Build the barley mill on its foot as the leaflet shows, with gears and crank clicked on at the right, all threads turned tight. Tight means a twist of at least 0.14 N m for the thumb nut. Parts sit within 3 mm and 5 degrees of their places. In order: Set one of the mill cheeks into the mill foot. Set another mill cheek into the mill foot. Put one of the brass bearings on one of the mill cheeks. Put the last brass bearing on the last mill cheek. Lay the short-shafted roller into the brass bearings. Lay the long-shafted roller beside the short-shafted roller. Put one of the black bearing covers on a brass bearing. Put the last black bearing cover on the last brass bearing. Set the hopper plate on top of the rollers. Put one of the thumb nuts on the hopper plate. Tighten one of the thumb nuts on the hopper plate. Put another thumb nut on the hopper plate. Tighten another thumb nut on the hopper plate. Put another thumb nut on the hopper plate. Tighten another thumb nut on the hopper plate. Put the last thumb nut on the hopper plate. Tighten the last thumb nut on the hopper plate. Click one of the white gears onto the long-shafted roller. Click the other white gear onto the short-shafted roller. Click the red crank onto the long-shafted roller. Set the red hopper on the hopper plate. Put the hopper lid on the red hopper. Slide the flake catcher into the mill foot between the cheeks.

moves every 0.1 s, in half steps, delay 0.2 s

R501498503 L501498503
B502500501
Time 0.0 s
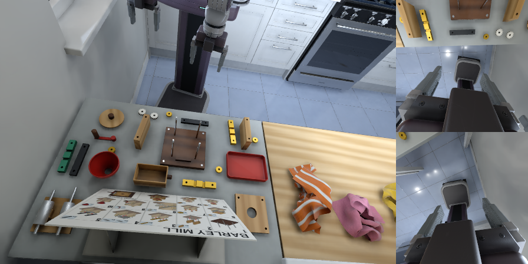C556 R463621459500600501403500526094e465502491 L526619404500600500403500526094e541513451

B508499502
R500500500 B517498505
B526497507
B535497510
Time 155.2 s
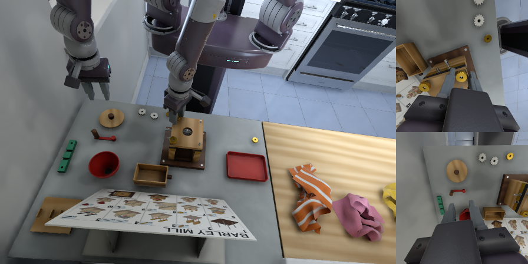C556 R443627360500600501599500513034e461508388 L503646359500600500546500589033e528526379

L502498501498392499500
L504498502498392499500
L503498504500392500500
L502498501499392502500
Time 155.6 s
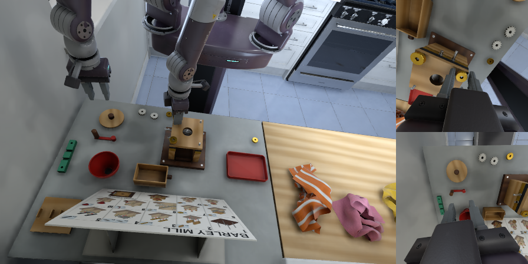C556 R443627360500600501599500513034e461508388 L503646359501600500469501595033e528526379

L502498501499392502500
L502498501500392500500
L501498503500392500500
L501498503500400500500
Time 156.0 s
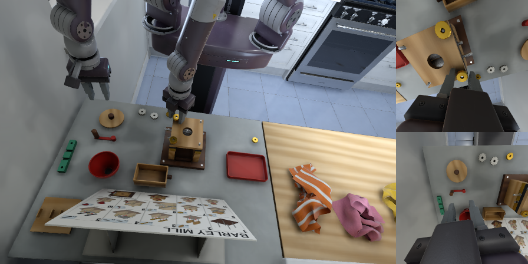C556 R443627360500600501599500513034e461508388 L503646359500600500411500545033e528526379

L502498501499436502500
hold
L502500501500496500500
L503500504500500500467
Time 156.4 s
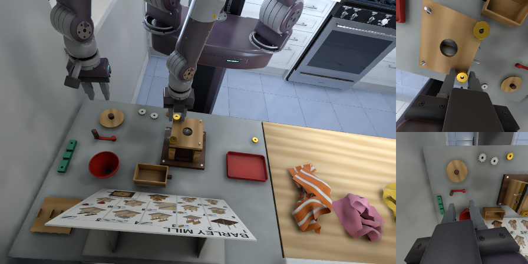C556 R443627360500600501599500513034e461508388 L503646359500600500401500489033e528526379

L501498503
hold
hold
hold
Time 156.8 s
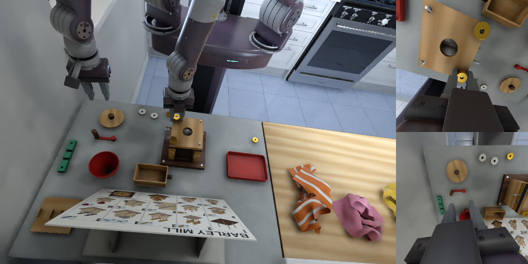C556 R442627360500600501599500513034e461508388 L502646359500600500401500489023e528527379

hold
L504498502500542500500
L504498502500584500500
L504498502501604498500
L503498504501602498500
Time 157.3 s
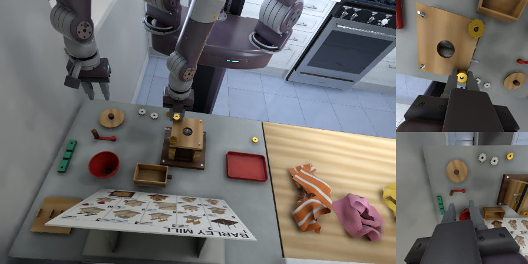C556 R443627360500600501599500513034e461508388 L502646359500600500400500509023e528527379

L503498504500604500500
L503498504500604500500
L503498504500604500500
L503498504500604500500
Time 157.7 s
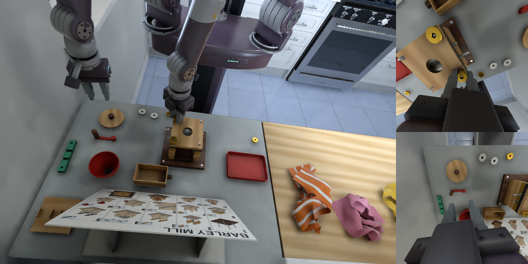C556 R443627359500600501599500513034e461508388 L502646359500600500433500574023e528527379

L503498504500606500500
L503498504500604500500
L503498504500604500500
L502498505500604500500
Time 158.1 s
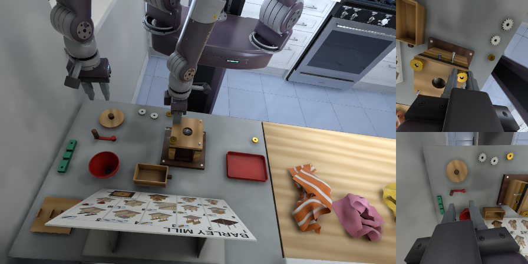C556 R443627359500600501599500513034e461508388 L502646359500600500502500600023e528527379

L502498505500606500500
L502498505500602500500
L504498504500566500500
L504498504500526500500
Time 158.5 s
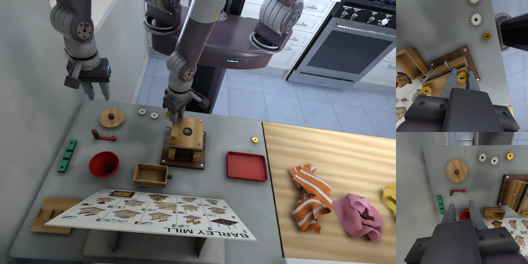C556 R443627359500600501599500513034e461508388 L502646359500600500569500573025e528527379

hold
hold
L504498504501500498510
hold
hold
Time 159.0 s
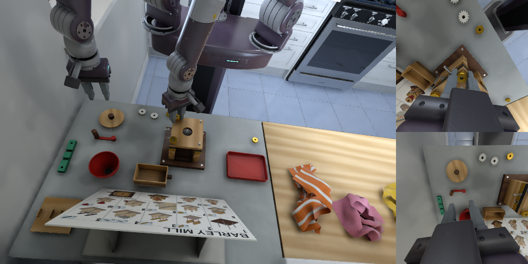C556 R443627359500600501599500513034e461508388 L502646359500600500582501557024e528527379

L504498504500498500500
hold
hold
L502498501
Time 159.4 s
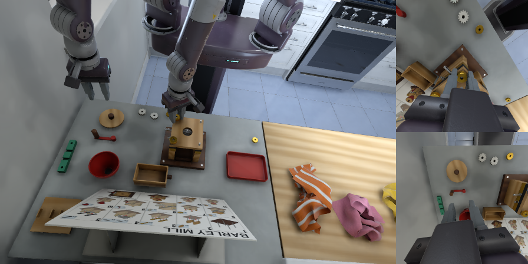C556 R443627360500600501599500513034e461508388 L502646359500600500582500557029e528527379

hold
hold
hold
hold
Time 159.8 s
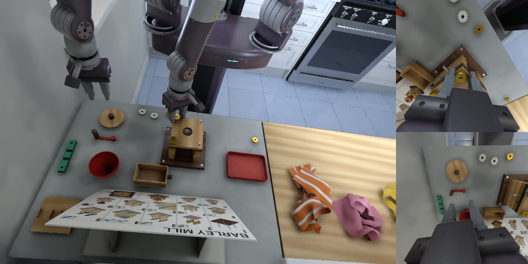C556 R443627360500600501599500513034e461508388 L503646359500600500582500558034e528527379

L501482503
L501468503
L502466501
L504474502500492500500
L502484501500454500500
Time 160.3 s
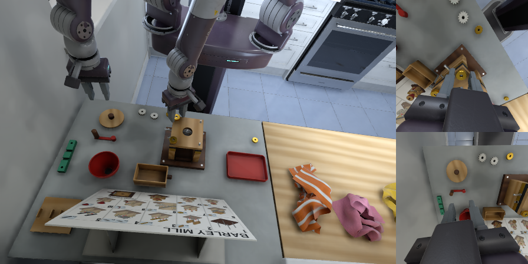C556 R443627360500600501599500513034e461508388 L502643359500600500582500558034e529524380

L502494501500412500500
L502498501500392500500
L502498501500388500500
L501498503500388500500
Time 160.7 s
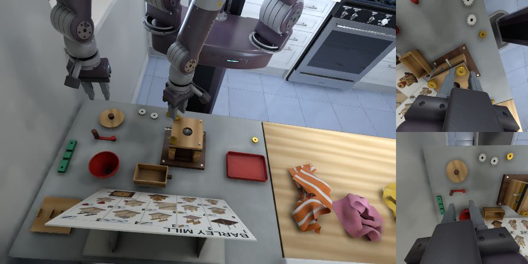C556 R443627360500600501599500513034e461508388 L503639359500600500559500581034e530522381

L501498503500386500500
L501498503500384500500
L502498501500386500500
L504500502500386500500
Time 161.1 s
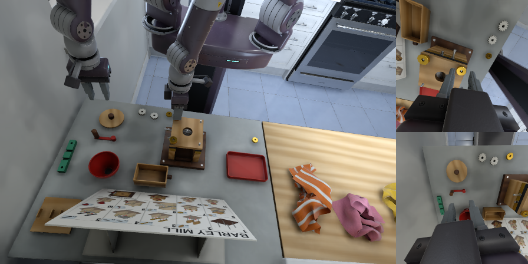C556 R443627360500600501599500513034e461508388 L502639359500600500480500598034e530522381

L504500502500388500500
L504498502500386500500
R504498502 L501498503500386500500
R521506504 L501498503500386500500
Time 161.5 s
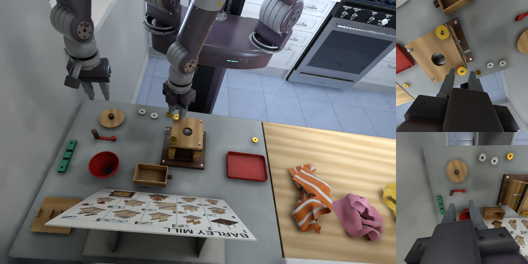C556 R443627360500600501599500513034e461508388 L503639359500600500415500552034e530522381

R542514506 L505498503498392499500
R565524508 L526498502497426501500
R582532510500500500510 L549496505499458502500
R581530512 L578494506499472502500
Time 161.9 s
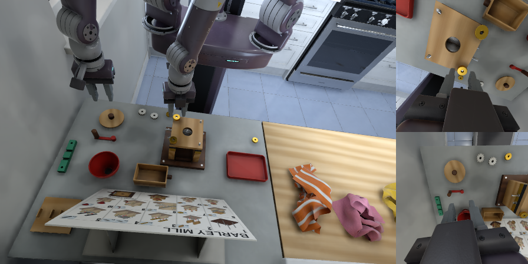C556 R446628360500600501599500513034e462509387 L503639359501600500403501474034e531522381

R572526509498500499500 L596494506500470500500
R552518508 L604492508500468500500
R533512506e509504496 L606492511501466498500e550474485
R516506504 L608492512501466498500
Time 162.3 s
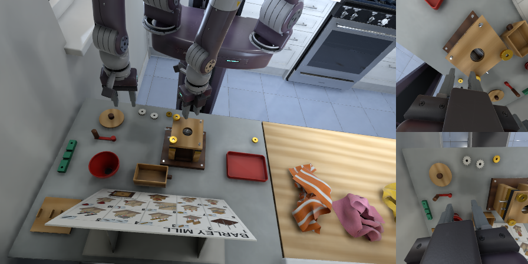C556 R462635362499600502599500513044e469511383 L517639360500600500414499448034e538518380

L606490511499466497500
R504498502 L608490512498466499500
L609488515500466500500
L606488516501466498500
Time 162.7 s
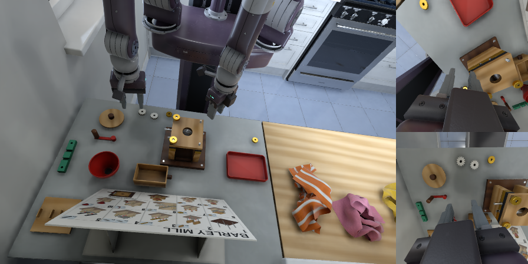C556 R466637363500600501599500513044e471512382 L539637362500600500430500429034e550513378

L606486516501466498500e578486510
L607486518501466498500
L606484520500466500500
L605482524500466500500
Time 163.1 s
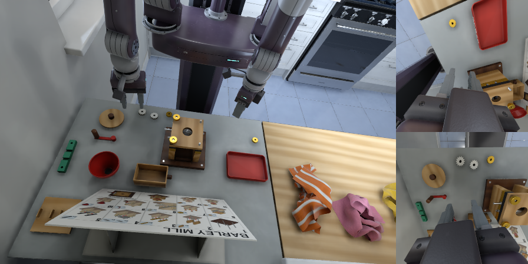C556 R466636363500600501599500513044e471512382 L561635365500600500450500414034e565509377

L603482527500466500500
L601482531500466500500
L599482535500466500500
L598482541500466500500
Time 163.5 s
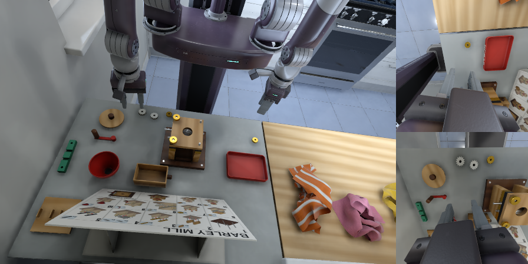C556 R466636363500600501599500513044e472513383 L583632370500600500473500404034e582506380

L596482544500466500500
L596482549500466500500
R499500502 L595482551500466500500
L595484555500466500500
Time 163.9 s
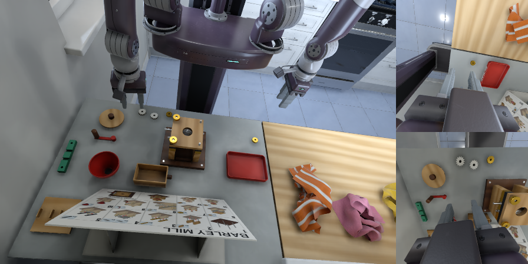C556 R466636363500600501599500513044e472513383 L603629379500600500498500400034e598503387

L591486555501468498500
L581488552501470498500
L570490549501474498500
L551494537501482498500
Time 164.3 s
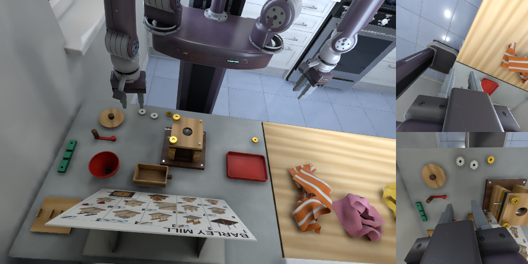C556 R466637363500600501599500513044e472513382 L622626390499600499522499403034e607502399

L535496524501488498500
L518496514
hold
hold
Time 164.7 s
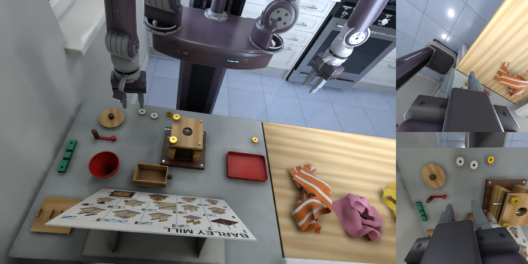C556 R466636363500600501599500513044e472513382 L633625397499600499537499407034e612502406

hold
hold
hold
R498500499 L498500499
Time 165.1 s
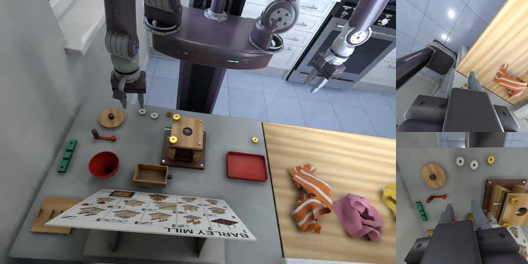C556 R466637363500600501599500513044e472513383 L634625398500600499537499407034e612502406

hold
hold
hold
B499497500
B496487500
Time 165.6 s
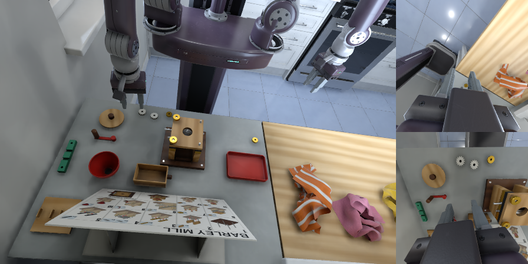C556 R466637363500600501599500513044e471513382 L634625398500600499537499407034e612502406

B491472500
B486459499
B483449499
B481443499
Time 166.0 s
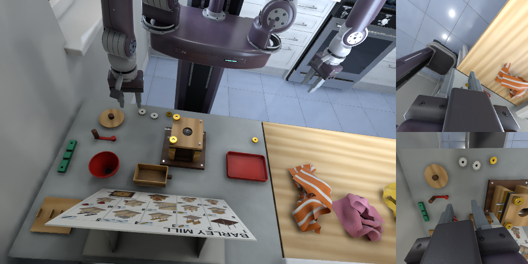C556 R462636364499600501599501513044e466513384 L630626399499600499537500407034e606502408

B481442500
B482447500
B485454500
B488465499
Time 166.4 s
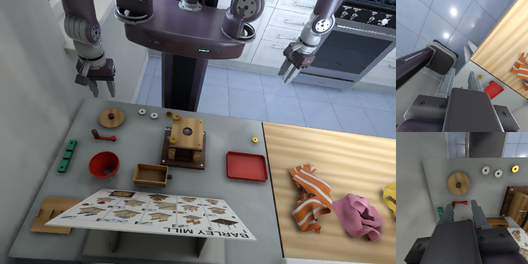C556 R438637374500600501599500512044e444513393 L605625409500600499537499407034e584502416

B493479499
hold
hold
hold
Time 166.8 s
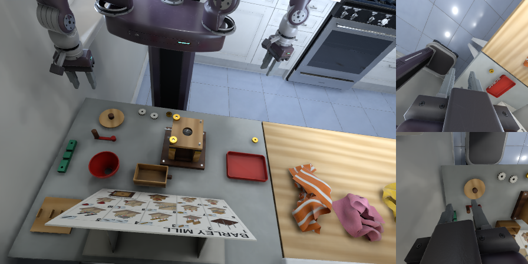C556 R422637380501600501599499512044e429513399 L590624415500600499537499407034e569502422

hold
hold
hold
hold
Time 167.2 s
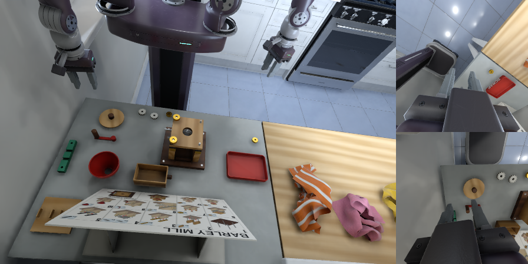C556 R424637379500600501599500512044e429513399 L592625414500600499537499407034e569502422

hold
hold
R500500500500454500500 L499512484500504500500
R499500502500408500500 L497526467500508500500
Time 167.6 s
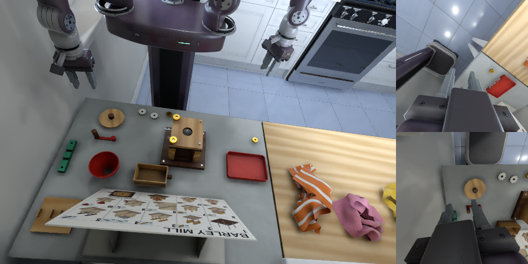C556 R423637380500600501599500512044e429513399 L591625414500600499537499407034e569502422

R499500502500388500500 L498542447500512500500
R500498500500386500500 L499554435500516500510
R500498500501384498500 L500560426498518499500
R500500500503386499500 L499562423498518499500
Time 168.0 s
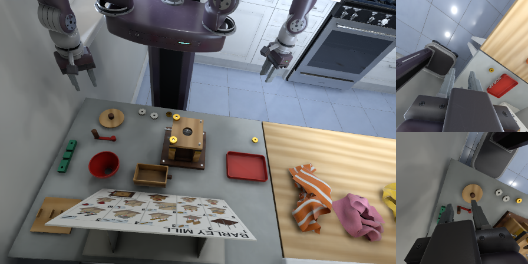C556 R423637380500600501580500560044e429513399 L591630408500600500532500405034e573506416

R499500502500386500500 L499562423498518499500
R497500501500386500500 L499562423498518499500
R496498503500386500500 L499560423498518499500
R499498502500386500500 L500560421498518499500
